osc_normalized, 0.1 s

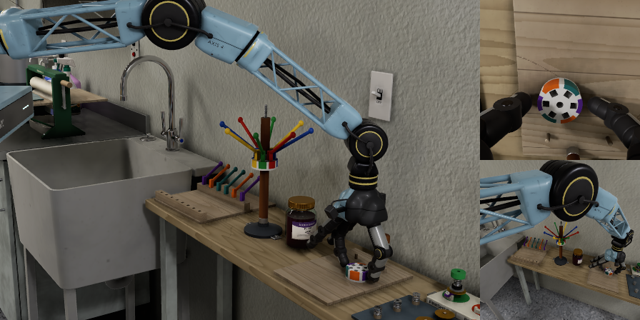R 936 -143 40, 1 -1 -100, -49 87 -1, 66, tips 0 -46 176, 30 125 156, 0 44 178, -30 122 159. Camera 579 -1423 612, 7 96 -25, 100 -7 1

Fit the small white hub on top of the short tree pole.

[0.000, -0.001, -0.007, 0.000, 0.000, 0.000, 0.19, 0.000, 0.019, 0.000, 0.000, 0.000, 0.000, 0.000, -0.027, 0.000, 0.000, 0.000, 0.000]
